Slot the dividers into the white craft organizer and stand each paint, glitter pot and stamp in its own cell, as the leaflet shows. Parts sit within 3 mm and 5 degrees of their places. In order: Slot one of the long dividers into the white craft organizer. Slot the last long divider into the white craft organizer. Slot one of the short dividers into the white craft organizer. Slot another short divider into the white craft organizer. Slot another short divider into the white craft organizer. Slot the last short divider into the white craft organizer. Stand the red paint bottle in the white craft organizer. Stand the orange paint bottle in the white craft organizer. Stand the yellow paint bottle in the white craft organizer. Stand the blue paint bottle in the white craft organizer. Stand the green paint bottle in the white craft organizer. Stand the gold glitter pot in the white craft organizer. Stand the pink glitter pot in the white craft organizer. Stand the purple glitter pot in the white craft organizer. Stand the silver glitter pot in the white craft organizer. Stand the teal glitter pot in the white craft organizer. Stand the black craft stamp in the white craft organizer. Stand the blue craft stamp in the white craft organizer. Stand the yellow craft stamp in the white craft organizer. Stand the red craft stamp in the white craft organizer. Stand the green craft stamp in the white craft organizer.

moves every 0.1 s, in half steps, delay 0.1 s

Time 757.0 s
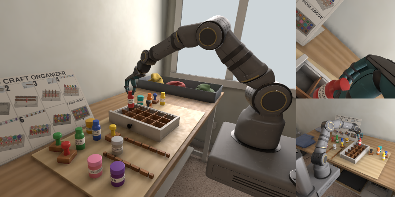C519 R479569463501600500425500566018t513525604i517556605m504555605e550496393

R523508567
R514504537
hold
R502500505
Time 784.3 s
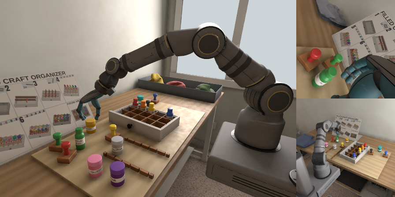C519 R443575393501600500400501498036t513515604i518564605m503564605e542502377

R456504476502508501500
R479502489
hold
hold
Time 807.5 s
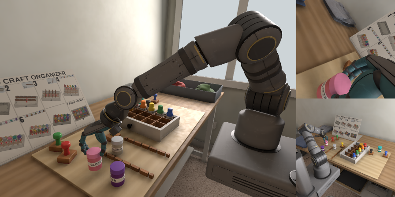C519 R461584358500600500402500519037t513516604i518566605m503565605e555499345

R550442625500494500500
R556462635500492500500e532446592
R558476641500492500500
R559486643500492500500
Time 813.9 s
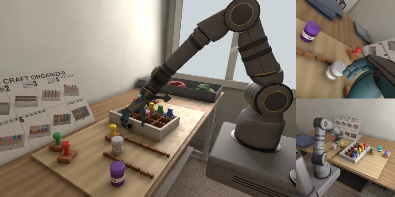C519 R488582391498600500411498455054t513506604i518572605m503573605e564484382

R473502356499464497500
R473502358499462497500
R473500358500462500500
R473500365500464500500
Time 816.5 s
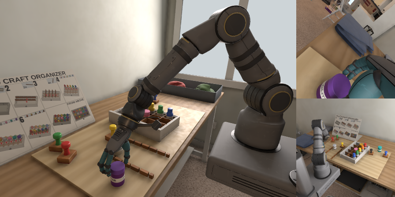C519 R479592349500600500434500425054t513506604i518572605m503573605e552492372

hold
hold
Rt500507500i500495500m500494500
Rt500512500i500489500m500489500
Rt500507500i500492500m500492500
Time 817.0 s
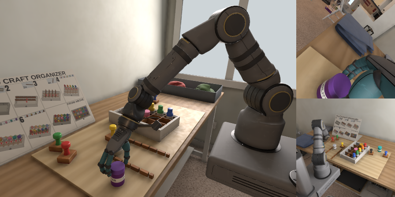C519 R479592349500600500434500425048t513509605i517570606m503570605e552492372

Rt500506500i500497500m500499500
Rt500512498i500494499m500499499
Rt501519496i500490498m500496499
R503484506i500489498
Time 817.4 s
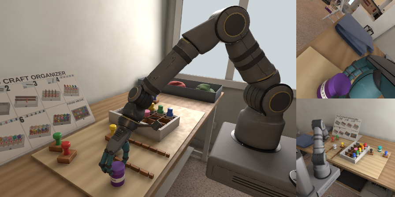C519 R479592349500600500434500425038t513515604i518566606m503565605e552492372

R508460515t502518496i499486497m500493499
R518442537500504500500i499485497
R534440571500510500500
R549448599500518500500
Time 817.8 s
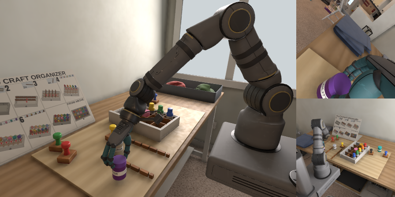C519 R481587352500600500433500426036t513516604i518565605m503564605e555489372

R558458616498520499500
R561466622498522499500
R564472626500522500500
R563474627500522500500
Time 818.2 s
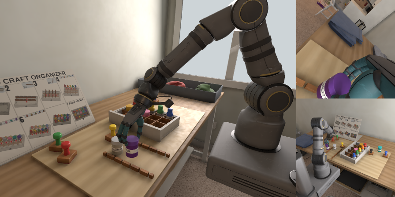C519 R490580370500600500425500434036t513516604i518565605m503564605e565483377

R563476627501522498500
R563476627501522498500
R565478628501522498500
R563480627500522500500
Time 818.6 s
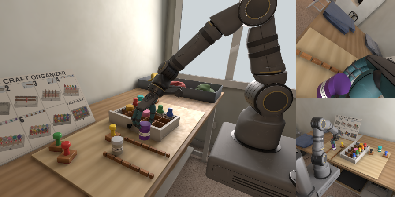C519 R500576390499600500418500443036t513516604i518565605m503564605e573480380

R564482626500522500500
R564486626501522498500
R566490627501524498500
R563496627501524498500
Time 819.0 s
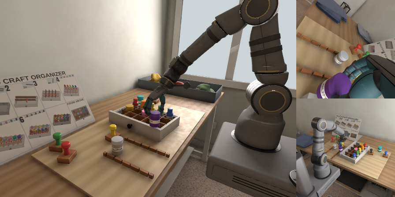C519 R510573410500600500411500454036t513516604i518565605m503564605e578479383

R560504624500522500500e483510527
R554516606500518500500
R539526578501516498500
R525528550
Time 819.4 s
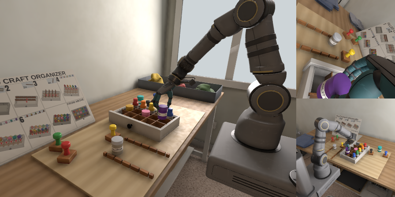C519 R519574428500600500407500464036t513516604i518565605m503564605e576480388

hold
R505510512
R502502505500502500500
hold
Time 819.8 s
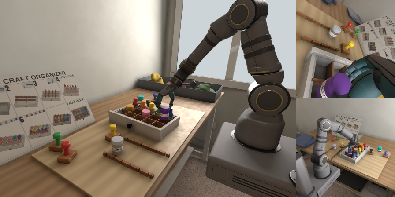C519 R522578433500600500405501468036t513516604i518565605m503564605e573481390

R500500500
R500502500
R501512498502500501500
R503524499503500504500
R504542500
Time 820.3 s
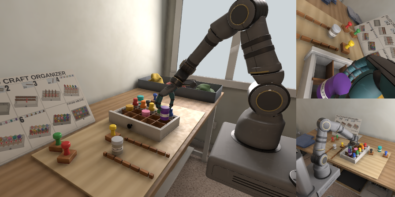C519 R522578433500600500405500468036t513516604i518565605m503564605e573481390

R504556500
R502556501
R500548500
R500534500
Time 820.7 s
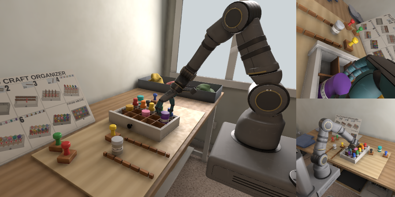C519 R522586433499600501405499468036t513516604i518565605m503564605e570484393

R500520500
R500510500
hold
hold
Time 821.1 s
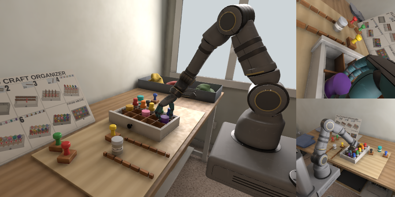C519 R522590433499600501405499468036t513516604i518565605m503564605e567485395

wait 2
Rt500514498i500490499m501495499
R499500502500498500500t500505500i500497500m500498500
Rt500499500i500501500m500501500
Rt500499500i500501500m500501500
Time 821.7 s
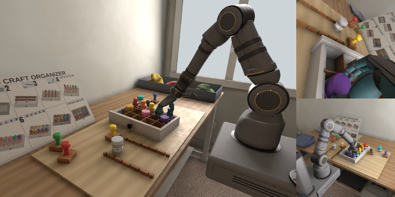C519 R522590433499600502405499468038t513515605i518566605m503564605e567485395

R500500500500498500500t500499500i500502500m500502500
R498496499t500498500i500502500m500503500
R493472492t500494500i500506500m500506500
R481446476500502500500t500492500i500506500m500506500
R458440448t500494500i500503500
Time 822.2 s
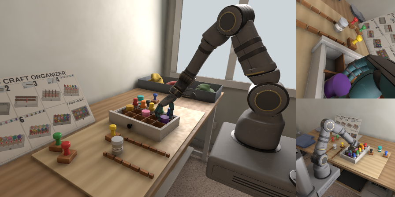C519 R522589432499600501406499467045t513511605i518570605m503568605e568485395

R433448418
R415466397t500499500m500501500
R406478388498500499500
R403488381
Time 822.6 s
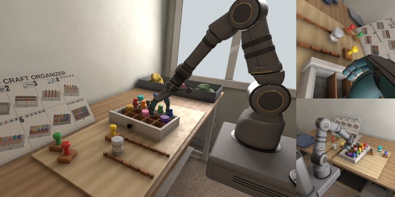C519 R513581422499600502405500468054t513506605i518573605m503572605e573481388

R403494381
R401498380
R403500381
R401502380e456514465
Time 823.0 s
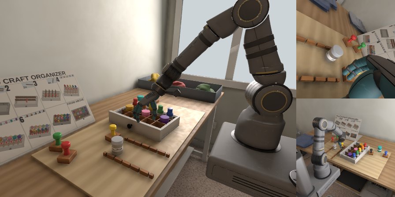C519 R497580403500600501405500468054t513506605i518573605m503572605e571481383

R403502381
R402504379
R403504381497500501500
R403504381
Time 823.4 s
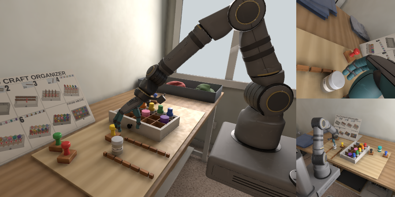C519 R482580384500600501405500468054t513506605i518573605m503572605e563484377

R403504381
R403504381
R403506381
R404506384500500500500
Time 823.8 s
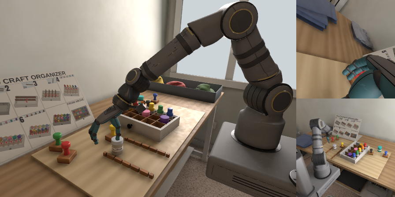C519 R466581365500600500405500468054t513506605i518573605m503572605e554490369

R406506388e449580422
R422504405e457576433
R440502426
R462500457
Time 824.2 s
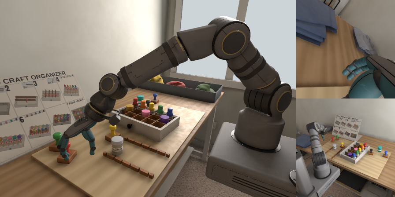C519 R451582347501600500405501468054t513506605i518573605m503572605e545502357

hold
hold
hold
hold
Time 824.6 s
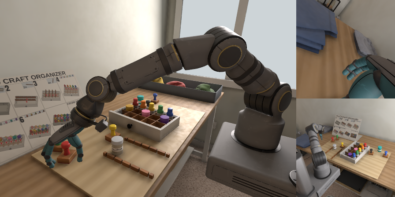C519 R446582341500600500405501468054t513506605i518573605m503572605e543507354

R502500501
B500497500
B500487500
B500472500
B500458500
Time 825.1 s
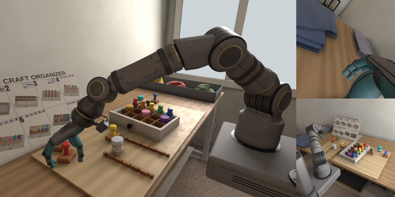C519 R447583342500600501405501468054t513506605i518573605m503572605e544507355

B499448500
B499442500
B499439500
B500441500
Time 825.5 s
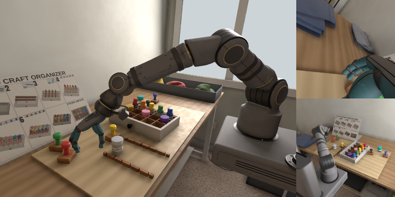C519 R458582361500600500405500468054t513506605i518573605m503572605e555506373

B500446500
B499455500
B499468500
B500482500
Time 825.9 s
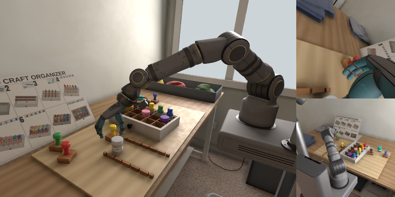C519 R470582380500600500405500468054t513506605i518573605m503572605e567507393

hold
hold
hold
hold
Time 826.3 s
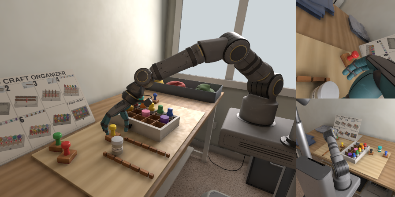C519 R473582384500600500405500468054t513506605i518573605m503572605e569507397

hold
R502522505
R502544508
R502556508
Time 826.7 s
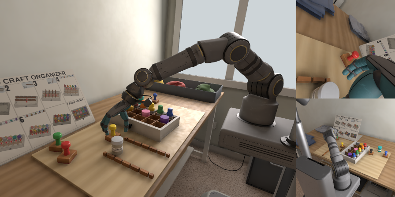C519 R473583384500600500405500468054t513506605i518573605m503572605e569507397

R503552506
R503536504
hold
hold
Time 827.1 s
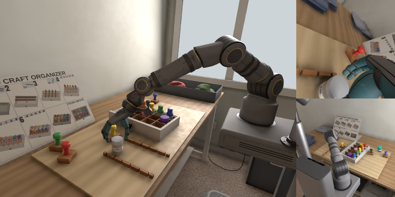C519 R473591385500600500405500468054t513506605i518573605m503572605e567510398

hold
hold
Rt500502500i500498500m500497500
Rt500507500i500492500m500492500
Rt500511500i500488500m500489500
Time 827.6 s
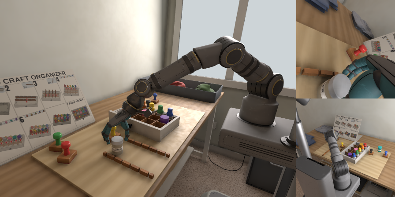C519 R473592385500600500405500468054t513506605i518572605m503572605e567510398

Rt500510500i500493500m500495500
Rt500503500i500495500m500495500
Rt500502499m500499499
Rt501510498i499492498m500496499
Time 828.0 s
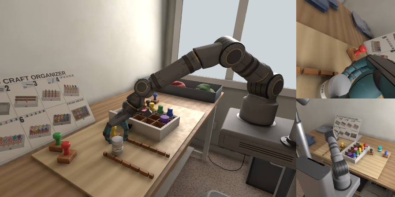C519 R473592385500600500405500468039t513513605i518565606m503564606e567510398

Rt501518496i499488497m500495498
R501494503t501519496
R502470513t501520496i500486497m501493498
R505442528
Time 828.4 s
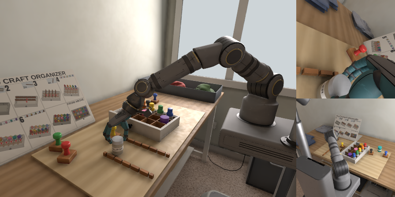C519 R473592385500600500405500468037t513514604i517563605m503562605e567510398

R513430564
R519432599m500493499
R525442625
R528448638e522456560
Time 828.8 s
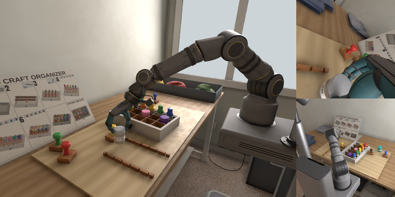C519 R474583393500600500405500468037t513514604i518563605m504562605e570504402

R530454642
R530458642
R529462643
R530466646
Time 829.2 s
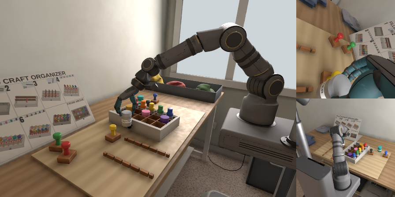C519 R479576414500600500405500468036t513514604i518563605m503562605e573497412

R530472646
R530480646
R529496643e496510554
R529514636
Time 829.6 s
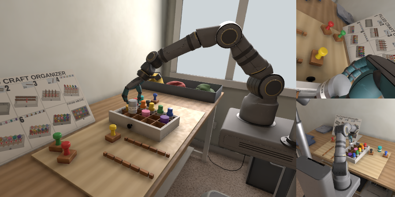C519 R483571437500600500405500468036t513514604i518563605m503562605e575495422

R521532604
R515544569
R509534534
hold
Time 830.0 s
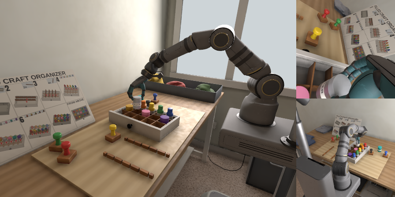C519 R487575455500600500405500468036t513514604i518563605m503562605e573498429

R503508506
Rt503520496
hold
hold
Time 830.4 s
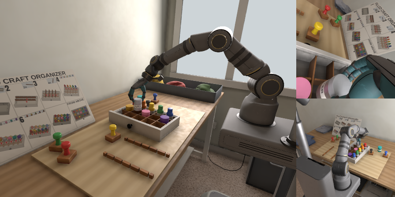C519 R488577457500600500405500468036t513514604i518563605m503562605e572499431

R500510500502500501500
R500524500504500502500
R500544500
R500556500
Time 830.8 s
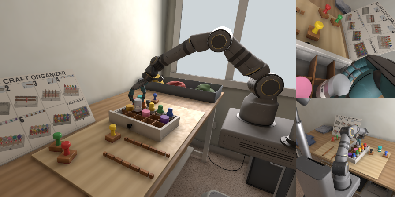C519 R488579457500600501405500468036t514513604i518563605m503562605e572500431

R500554500
R502546501
R500532500
R500520500
